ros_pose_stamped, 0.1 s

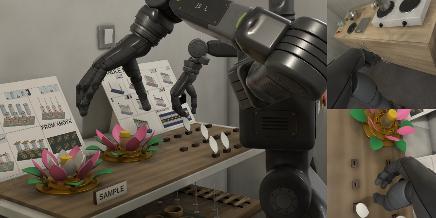R 375 -446 130, -25 -17 -95, 78 54 -30, 15, tips 15 32 124, 24 62 126, 7 62 126, -10 40 66, -22 39 60. L 242 423 317, 0 0 -100, -87 -50 0, 96, tips 15 12 123, 21 -106 124, 4 -106 125, -13 -107 122, -28 -104 102. Base. Camera -193 1332 504, 34 -92 -19, -94 -34 -3
right_pose: {position: {x: 0.3747, y: -0.4463, z: 0.1299}, orientation: {x: -0.459, y: -0.875, z: 0.136, w: 0.073}}
right_gripper: {position: 0.0146}
right_thumb: {thumb_x: 0.0152, thumb_y: 0.0322, thumb_z: 0.1244}
right_index: {index_x: 0.0237, index_y: 0.0615, index_z: 0.1258}
right_middle: {middle_x: 0.0066, middle_y: 0.0620, middle_z: 0.1257}
right_ring: {ring_x: -0.0099, ring_y: 0.0402, ring_z: 0.0657}
right_little: {little_x: -0.0215, little_y: 0.0388, little_z: 0.0599}
left_pose: {position: {x: 0.2419, y: 0.4229, z: 0.3169}, orientation: {x: -0.865, y: 0.501, z: 0.000, w: 0.001}}
left_gripper: {position: 0.0960}
left_thumb: {thumb_x: 0.0151, thumb_y: 0.0120, thumb_z: 0.1231}
left_index: {index_x: 0.0211, index_y: -0.1057, index_z: 0.1242}
left_middle: {middle_x: 0.0040, middle_y: -0.1062, middle_z: 0.1253}
left_ring: {ring_x: -0.0125, ring_y: -0.1069, ring_z: 0.1215}
left_little: {little_x: -0.0281, little_y: -0.1044, little_z: 0.1022}
base: {forward: 0.0000, left: 0.0000, turn_left: 0.000}

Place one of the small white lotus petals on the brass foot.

right_pose: {position: {x: 0.3668, y: -0.4681, z: 0.1302}, orientation: {x: -0.611, y: -0.777, z: 0.120, w: 0.092}}
right_gripper: {position: 0.0147}
right_thumb: {thumb_x: 0.0152, thumb_y: 0.0320, thumb_z: 0.1244}
right_ring: {ring_x: -0.0099, ring_y: 0.0401, ring_z: 0.0653}
right_little: {little_x: -0.0213, little_y: 0.0388, little_z: 0.0599}
left_pose: {position: {x: 0.2420, y: 0.4230, z: 0.3168}, orientation: {x: -0.865, y: 0.501, z: 0.000, w: 0.001}}
base: {forward: 0.0000, left: -0.0002, turn_left: 0.000}
